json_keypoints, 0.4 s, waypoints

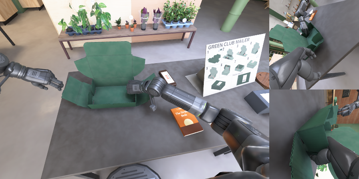R 556 -93 28, 68 -11 -72, 11 99 -6, 0, tips 16 37 124, 22 48 125, 3 49 125, -10 43 55, -22 42 51. L 563 331 113, 26 -3 -97, 11 99 0, 56, tips 15 -11 124, 24 -82 125, 7 -83 125, -10 -40 66, -21 -39 60. Base. Head -10 48. Camera 89 -12 596, 63 -12 -77, -17 -98 1
{"right": {"points": [473.9, -79.6, 115.0, 554.4, -103.2, 28.6, 556.6, -83.4, 27.5], "thumb": [15.5, 36.6, 124.3], "index": [22.3, 48.4, 125.0], "middle": [2.6, 48.8, 124.8], "ring": [-9.9, 42.9, 55.2], "little": [-22.0, 41.7, 50.7]}, "left": {"points": [532.4, 335.3, 229.2, 567.5, 369.0, 113.1, 558.8, 293.6, 113.4], "thumb": [14.9, -11.2, 124.4], "index": [24.1, -81.7, 125.4], "middle": [6.6, -82.5, 125.5], "ring": [-10.3, -40.1, 65.7], "little": [-21.2, -39.3, 59.9]}, "base": [0.0, 0.0, 0.000], "head": [-0.175, 0.838]}

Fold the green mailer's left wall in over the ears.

{"right": {"points": [474.6, -80.8, 106.8, 554.8, -105.4, 20.4, 557.0, -85.6, 19.1], "thumb": [24.5, 67.7, 109.3], "index": [18.4, 31.1, 116.0], "middle": [5.4, 39.3, 119.3], "ring": [-10.0, 43.0, 55.3], "little": [-21.4, 41.2, 51.0]}, "left": {"points": [527.3, 285.2, 210.1, 562.6, 319.7, 94.3, 553.9, 243.7, 94.2], "thumb": [15.0, -10.8, 124.7], "index": [24.6, -82.6, 125.3], "middle": [6.2, -83.0, 125.3], "ring": [-10.4, -40.1, 66.0], "little": [-20.8, -39.3, 59.9]}, "base": [-0.1, 0.0, 0.000]}
